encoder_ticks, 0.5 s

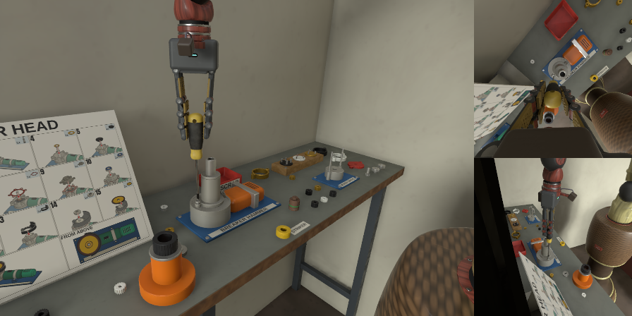R joints 8 10 28 85 0 56 51, 609 -75 240, 0 0 -100, -85 -53 0, 31. Torso joints 262. Camera 212 401 411, 49 -80 -36, -85 -53 3
2134,2166,2361,3021,2051,2690,2623,31,262

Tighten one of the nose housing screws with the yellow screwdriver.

2131,2164,2362,3023,2049,2690,1825,22,262
